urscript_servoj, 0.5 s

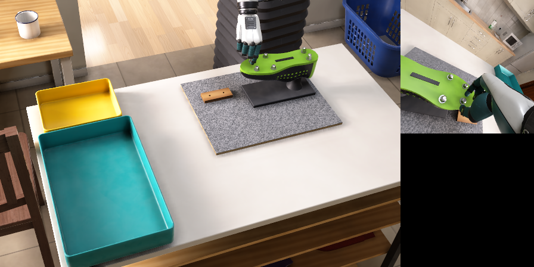R joints 23 27 97 14 -84 21, 530 -415 1012, 0 0 -100, 93 -36 0, 12, tips 15 28 124, 16 66 125, 6 44 71, -10 41 63, -22 40 57. Torso joints 442. Base. Camera 1707 -1240 2097, -62 34 -71, 45 89 4
servoj([0.3945, 0.4693, 1.6902, 0.2416, -1.4706, 0.3738])
rq_move(222)
set_thumb([0.015, 0.028, 0.124])
set_index([0.016, 0.066, 0.125])
set_middle([0.006, 0.044, 0.071])
set_ring([-0.010, 0.041, 0.063])
set_little([-0.022, 0.040, 0.057])
set_torso([0.442])
set_base([0.000, 0.000, 0.0000])

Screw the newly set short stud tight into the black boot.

servoj([0.4327, 0.6006, 1.7552, 0.3776, -1.5630, 0.3985])
rq_move(86)
set_thumb([0.015, -0.007, 0.124])
set_index([0.015, 0.101, 0.126])
set_middle([0.006, 0.043, 0.075])
set_ring([-0.010, 0.041, 0.065])
set_little([-0.021, 0.039, 0.059])
set_base([0.000, 0.000, 0.0001])
